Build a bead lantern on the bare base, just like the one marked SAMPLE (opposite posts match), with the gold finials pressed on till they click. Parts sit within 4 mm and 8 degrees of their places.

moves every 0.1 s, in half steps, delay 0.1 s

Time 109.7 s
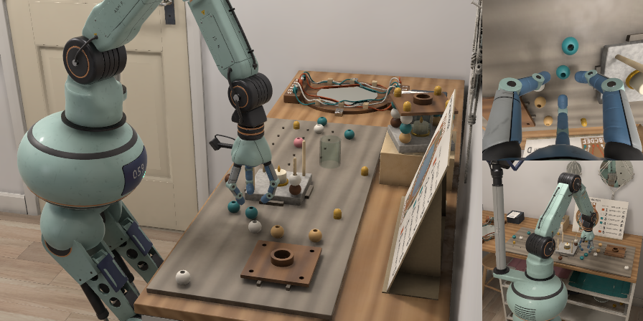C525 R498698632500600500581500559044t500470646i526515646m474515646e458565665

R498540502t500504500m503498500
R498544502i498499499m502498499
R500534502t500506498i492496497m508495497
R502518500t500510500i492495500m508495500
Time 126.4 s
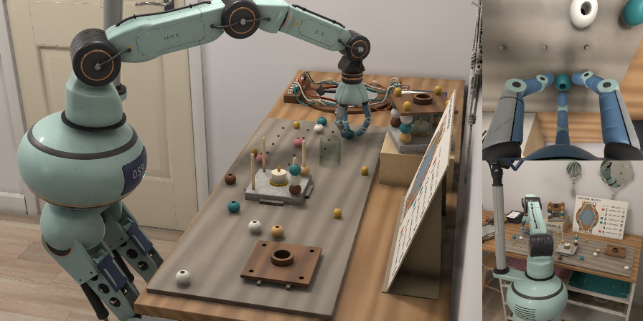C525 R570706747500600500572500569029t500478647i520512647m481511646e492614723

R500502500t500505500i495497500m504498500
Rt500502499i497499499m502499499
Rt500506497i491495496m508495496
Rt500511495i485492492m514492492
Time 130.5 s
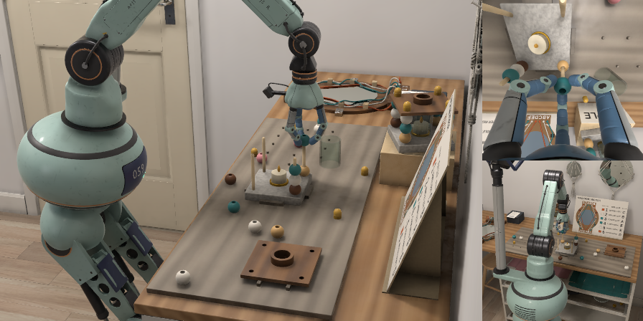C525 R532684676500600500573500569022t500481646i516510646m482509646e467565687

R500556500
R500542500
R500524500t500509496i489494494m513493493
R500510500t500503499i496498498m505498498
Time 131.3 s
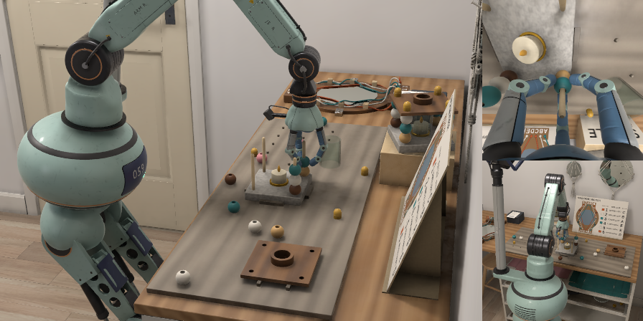C525 R532695676500600500573500569027t500479646i518511646m481511646e472570687

hold
Rm496503500
R500498500i502501500
R500484500
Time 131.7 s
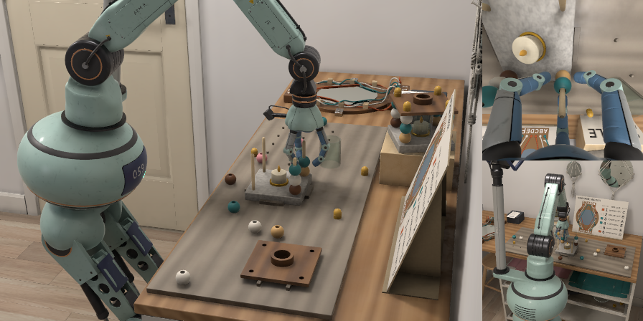C525 R532695676500600500573500569044t500470646i526515646m474515646e471570687

R500466500
R501440504
R502420511500498500500
R506418528
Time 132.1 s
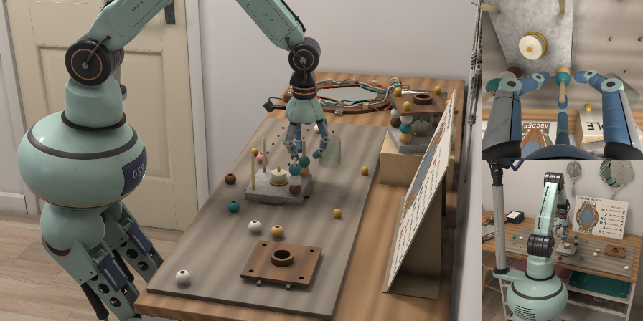C525 R532685677500600500572500569044t500470646i526515646m474515646e466563688

R511432550500496500500
R518460574
R521486589502496502500
R523504598502496502500
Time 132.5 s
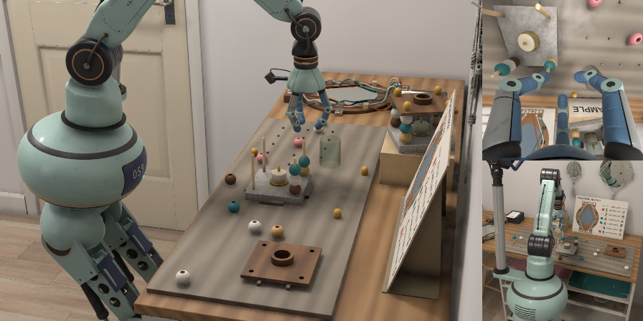C525 R535673690500600500571500571044t500470646i526515646m474515646e463560695

R523512598500496500500
R521520597500496500500
R521524597502496498500
R521528595502496498500
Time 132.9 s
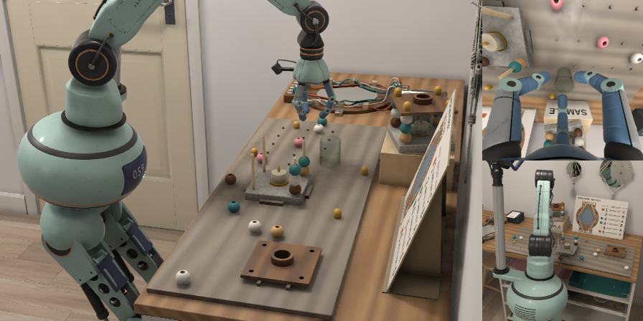C525 R539676711499600499568501573044t500470646i526515646m474515646e469565704

R521528595500496500500
R521528595500496500500
R521530595
R522530593502496498500
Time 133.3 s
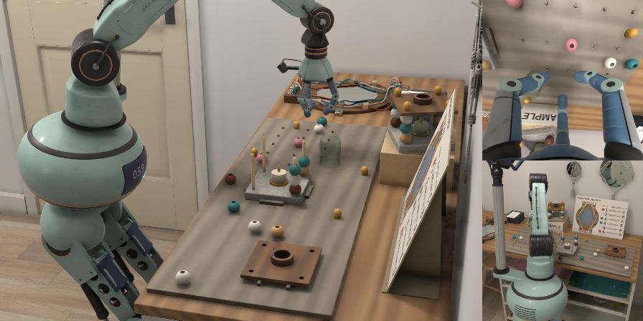C525 R544682733499600499566501575044t500470646i526515646m474515646e475573714

R522530593
R521532589500496498500
R518534576500496498500
R511534550
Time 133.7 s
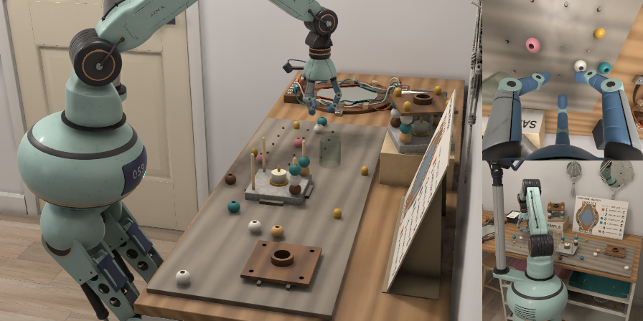C525 R548689753500600499564501577044t500470646i526515646m474515646e479584725

R505532522502498500500
R503526507
R500518502
R500510500
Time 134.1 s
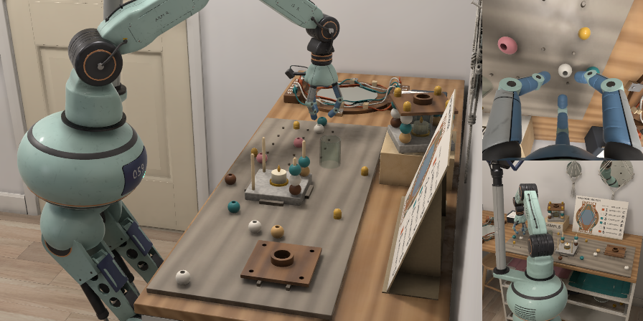C525 R549696758499600500563501577044t500470646i526515646m474515646e481588727

hold
hold
hold
hold
R497512503t500504500i496498500m504498500
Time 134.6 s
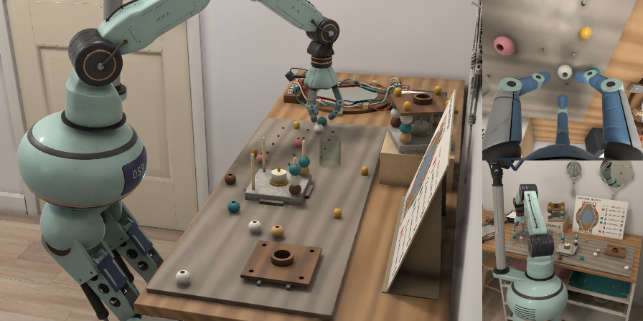C525 R549697758499600500563500578044t500470646i526515646m474515646e482589727

R496526507
R497538505t500504500
R499544504t500503499i496498499m504498499
R500534502t500504500i496498500m503498500
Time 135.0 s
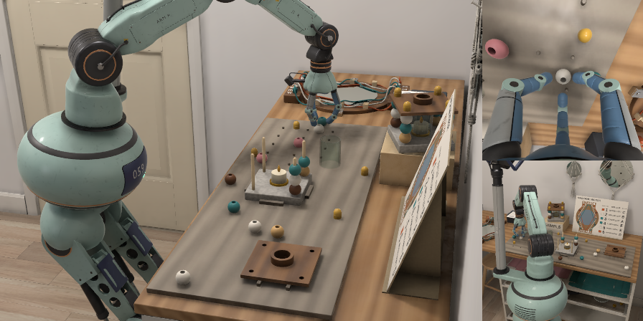C525 R549703759499600500563500578036t500474646i522513646m478513646e483593728

R500518500t500505500i497498500
R500508500t500505499i494496498m506496498
Rt500503500i497498500m503498500
R500500500t500504501i497498501m503498501
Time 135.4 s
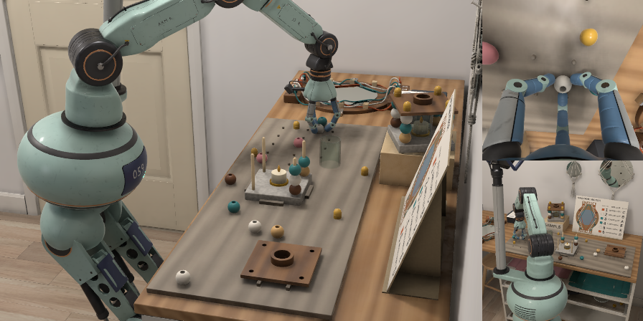C525 R549707759499600500563500578026t500479646i518510646m482510646e484595728

Rt500502499i498499499m502499499
Rt500506497i491495495m509495495
Rt500511494i485491491m515492491
hold
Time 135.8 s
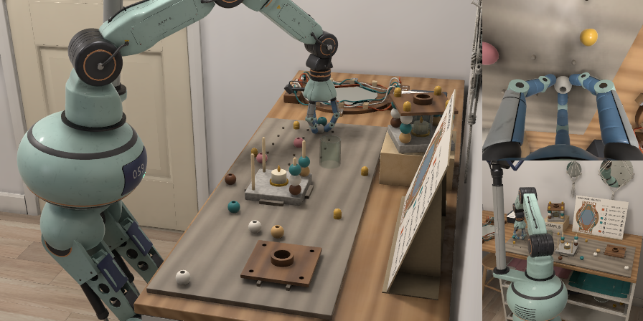C525 R549707759499600500563500578024t500480646i517510646m483510645e484594728

Rm513493493
hold
Ri486493493
hold
hold
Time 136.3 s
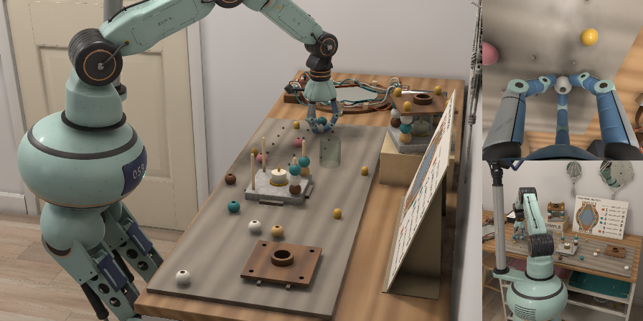C525 R549707759499600500563500578023t500481645i517510645m483509645e484594728

R500486498
R499472494
R492460472
R488454446
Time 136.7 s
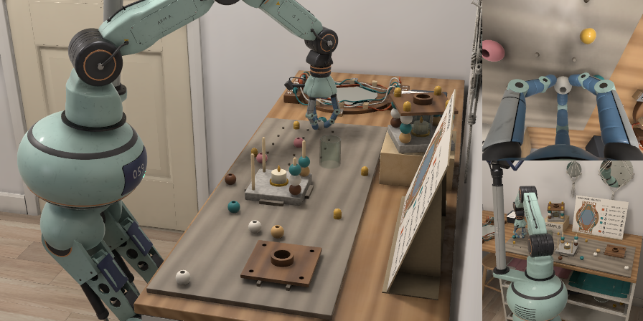C525 R548702756500600500563500578023t500481645i517510645m483509645e482590726

R485448423
R482448410
R480448405
R479448405
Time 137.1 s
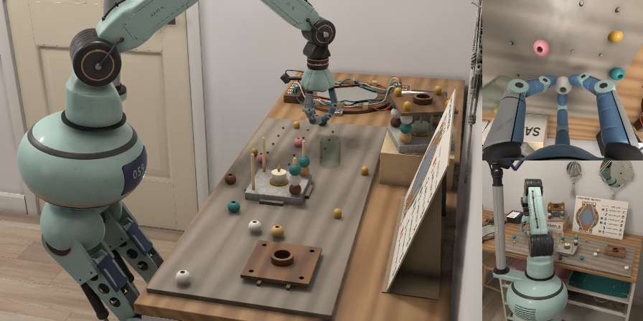C525 R544689735500600500563500578023t500481645i517510645m483509645e477576715

R478448407
R480448405
R480450405
R480452405
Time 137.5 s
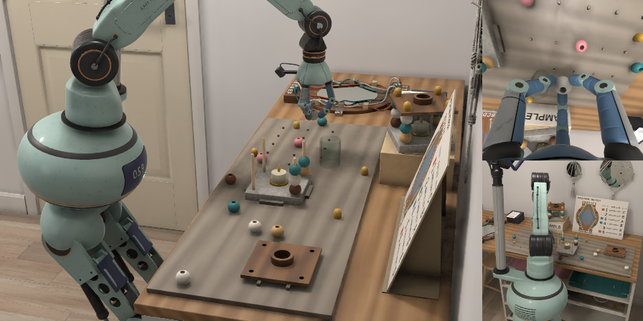C525 R540677714500600501563500578023t500481645i517510645m483509645e469566705

R479456403i486492493m513494494
R480464399
R478476397
R478486397
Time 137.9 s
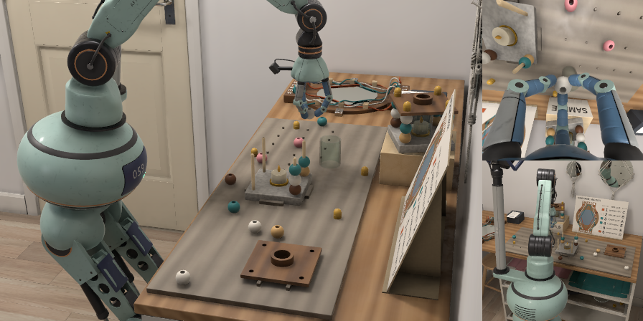C525 R536671694500600501563500578023t500481645i517510645m483509645e463560695

R482494408
R485500423
R489500448
R494500474
